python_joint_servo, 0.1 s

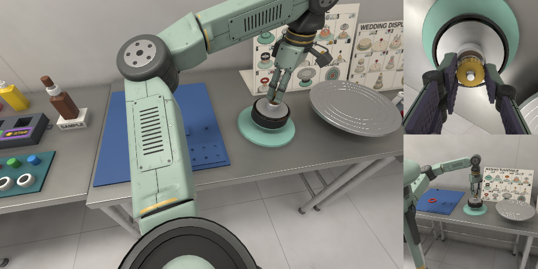R joints -10 107 75 90 73 104 56, 636 -314 144, 0 0 -100, 64 -77 0, 30. Torso joints 560. Base. Head -10 50. Camera 232 -13 485, 63 -11 -77, -17 -99 0
arm.servo_j([-0.181, 1.862, 1.308, 1.578, 1.269, 1.819, 0.978])
arm.gripper.move(0.030)
torso.move(0.560)
base.move(0.000, 0.000, 0.000)
head.move(-0.173, 0.874)

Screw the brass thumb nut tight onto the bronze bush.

arm.servo_j([-0.179, 1.858, 1.304, 1.577, 1.272, 1.824, 1.464])
arm.gripper.move(0.026)
head.move(-0.172, 0.872)
